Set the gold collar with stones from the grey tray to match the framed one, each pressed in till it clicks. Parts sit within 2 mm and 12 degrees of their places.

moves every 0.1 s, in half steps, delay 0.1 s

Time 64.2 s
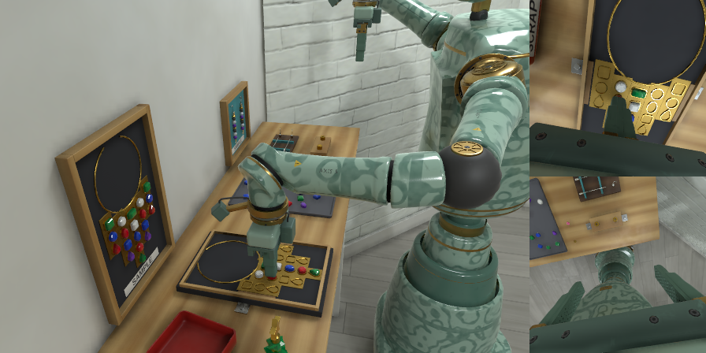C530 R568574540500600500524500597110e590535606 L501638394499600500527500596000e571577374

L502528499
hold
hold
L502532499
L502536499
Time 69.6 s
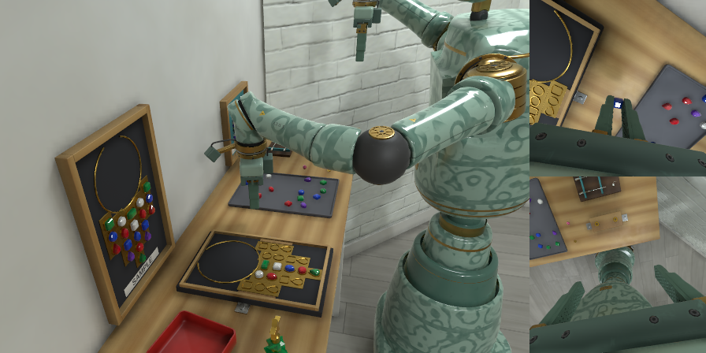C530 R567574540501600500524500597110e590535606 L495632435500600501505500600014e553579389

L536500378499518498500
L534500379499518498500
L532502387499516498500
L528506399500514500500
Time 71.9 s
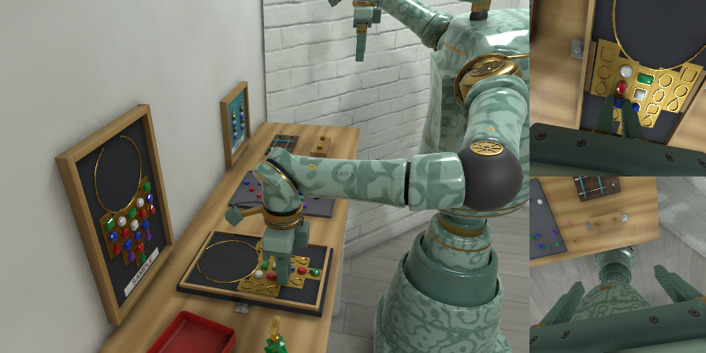C530 R567574539500600500524500597110e590535606 L507640393500600500525500597014e576575371

L501502502500500500510
L500502500500500500506
hold
hold
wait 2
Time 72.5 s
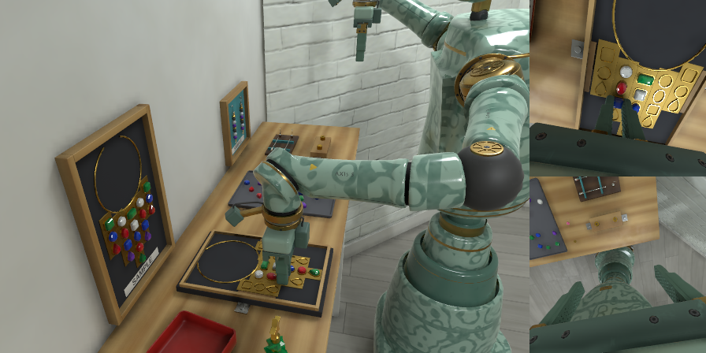C530 R568574540500600500524500597110e590535606 L507640393500600500525500597020e576576371

L503500501
L503490501
L502482499
L500484500
hold
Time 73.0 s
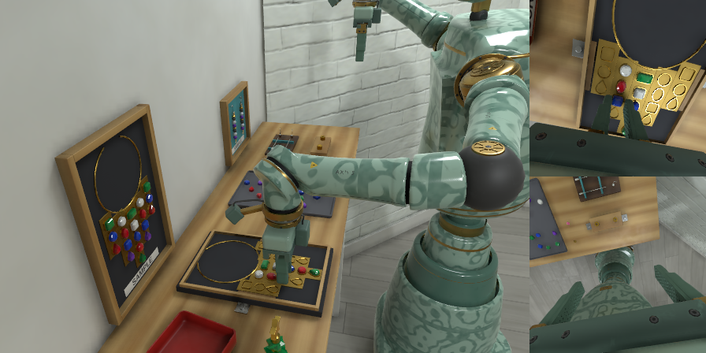C530 R568574540500600500524500597110e590535606 L507637393500600500525500597020e576575370

hold
L500498500500500500480
hold
hold
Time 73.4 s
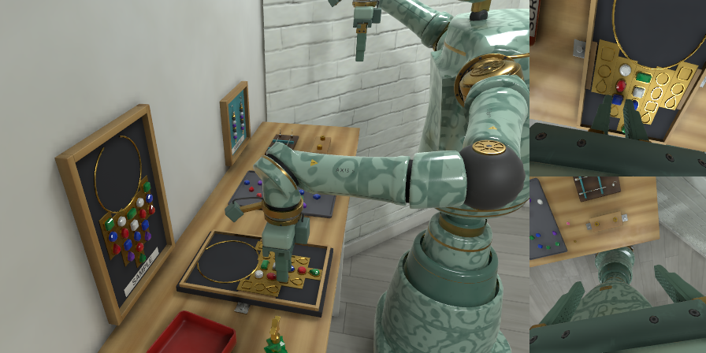C530 R567574540500600500524500597110e590535606 L507637393500600500525500597000e576575371

hold
L500502500
L502512499
L502520499
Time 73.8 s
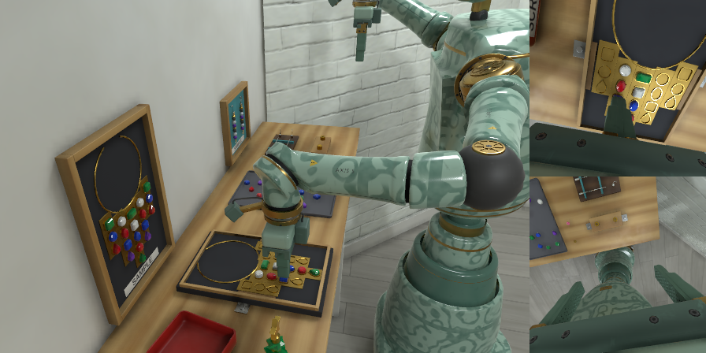C530 R568574540500600500524500597110e590535606 L507638393499600500525500597000e576575371

L503524501
L503530501501500497500
L502530499
hold
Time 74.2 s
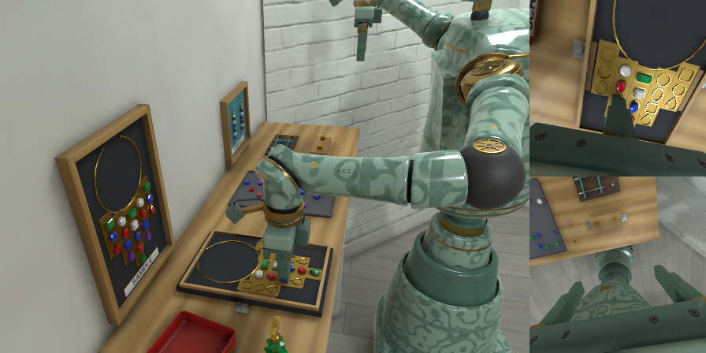C530 R568574540500600500524500597110e590535606 L507638393499600500525500597000e576575371

hold
hold
L502506499
L501484502501502497500
L497472518500508500500
